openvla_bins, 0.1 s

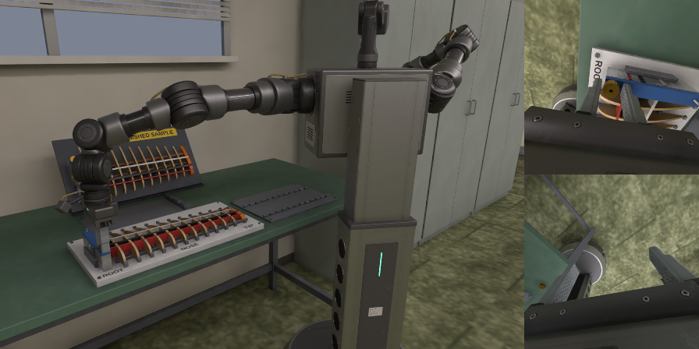R 653 -183 1802, 0 96 29, 96 -8 26, 110. L -414 183 1007, 0 96 29, -62 -23 75, 31. Base. Camera 1383, 0 -96 -29

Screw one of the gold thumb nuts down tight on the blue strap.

128 128 128 128 128 128 255 128 128 128 129 91 117 71 128 128 128
